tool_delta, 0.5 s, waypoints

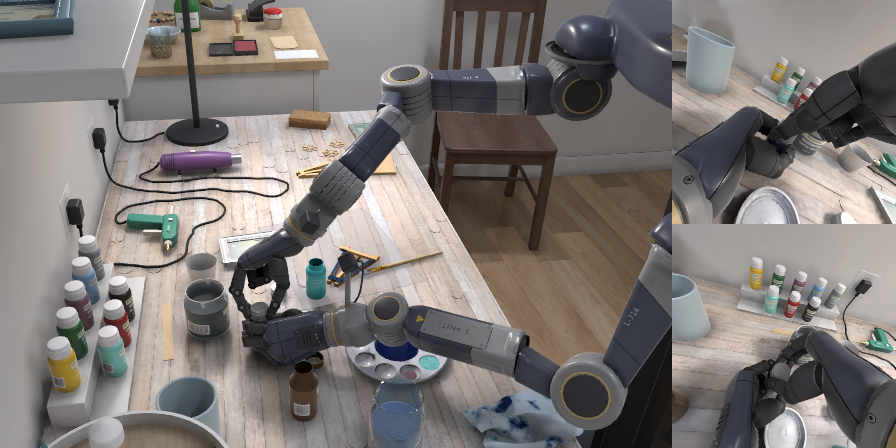R -112 693 853, -4 94 -34, -99 0 12, 21, tips 24 28 124, 24 64 125, 6 63 123, -10 43 56, -22 42 51. L -124 735 865, -67 41 62, 71 9 70, 1, tips 18 -38 122, 21 -55 122, 5 -53 122, -10 -44 56, -22 -42 51. Camera 768, 1 53 85, 100 -2 0

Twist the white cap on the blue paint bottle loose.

R499501499509501473485t489544477i497478491m500485494r500499500l500500500 L500499499499501500499t501457472i498521491m500516489r500501500l500500500
